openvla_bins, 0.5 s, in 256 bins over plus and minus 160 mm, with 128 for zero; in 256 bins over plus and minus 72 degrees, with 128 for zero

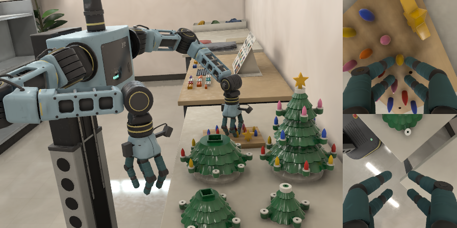R -59 170 860, 9 94 33, 66 19 -73, 26, tips 19 -21 131, 19 21 131, -19 21 131, -19 -21 131. L 267 79 1518, 9 94 33, -60 32 -74, 16, tips 19 16 131, 19 -16 131, -19 -16 131, -19 16 131. Base. Camera 1406, -9 -94 -33

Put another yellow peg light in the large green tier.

128 128 128 128 128 128 59 128 128 128 128 128 128 128 128 128 128 128 128 127 124 126 128 128 128 0 128 124 127 128 134 126 128 132 126 128 124 126 128 128 128
